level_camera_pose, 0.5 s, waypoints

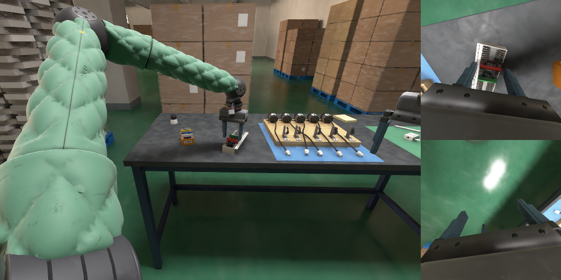R 401 209 327, 0 100 0, -68 0 73, 110. L 94 372 768, -1 100 0, -90 0 43, 60. Camera 438, 0 45 89, 100 0 0
R600552332500600500432500573110 L524593442499600500410500543060

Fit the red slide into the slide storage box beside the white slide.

L523596442500600500410500543060
